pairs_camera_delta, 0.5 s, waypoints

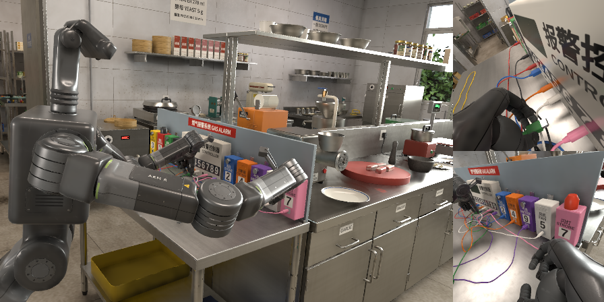R 88 159 1143, -65 62 44, 45 -16 88, 14, tips 17 27 106, 17 67 108, 6 43 74, -10 40 66, -22 39 59. L -176 104 1679, 9 92 38, 62 25 -75, 11, tips 15 -33 124, 24 -59 126, 6 -59 125, -10 -43 56, -22 -42 51. Base. Camera 526, 6 -98 -21

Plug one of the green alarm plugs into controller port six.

R: position x=+0 y=+0 z=+0 grip=-1 thumb thumb_x=+0 thumb_y=+0 thumb_z=+0 index index_x=+0 index_y=+0 index_z=+0 middle middle_x=+0 middle_y=+0 middle_z=+0 ring ring_x=+0 ring_y=+0 ring_z=-1 little little_x=+0 little_y=+0 little_z=+0 | L: position x=+20 y=+1 z=+19 rotation rx=+1.1 ry=+0.1 rz=-0.1 grip=-11 thumb thumb_x=+1 thumb_y=-15 thumb_z=-5 index index_x=-1 index_y=+8 index_z=-3 middle middle_x=+0 middle_y=+7 middle_z=-3 ring ring_x=+0 ring_y=+0 ring_z=+0 little little_x=+1 little_y=+1 little_z=+1 | base forward=+0 left=+0 turn_left=+0.0
